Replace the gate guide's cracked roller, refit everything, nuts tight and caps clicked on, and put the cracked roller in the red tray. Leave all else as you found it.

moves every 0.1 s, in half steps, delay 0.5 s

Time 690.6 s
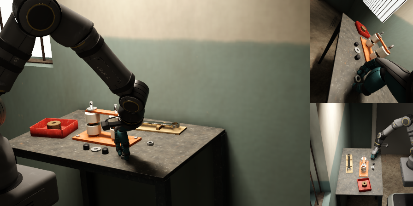C516 R473626561501600500467500595027t513520604i520559605m506559605e440522507

R498472501
R498456501t500507499i500497500m500496499
R500450500t499495501i501501501m500500501
R500454500t499497501m500501501
R500468500t499494501i500500501m500501501
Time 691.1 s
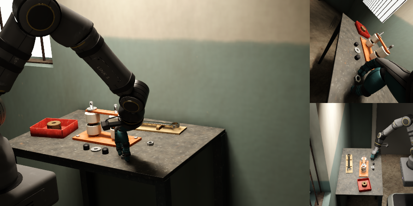C516 R473626561501600500468500595035t513516605i519563605m506563605e440522506

R500482500i500499500
hold
hold
hold
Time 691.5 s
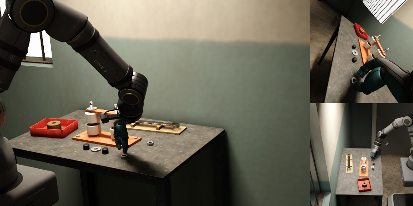C516 R473620561501600500467500595022t513525603i520560605m505559604e436519506

hold
Rt500497501i499504501m500497498
Rt500489502i497511502m499486489
Rt501479501i497520501m499478474
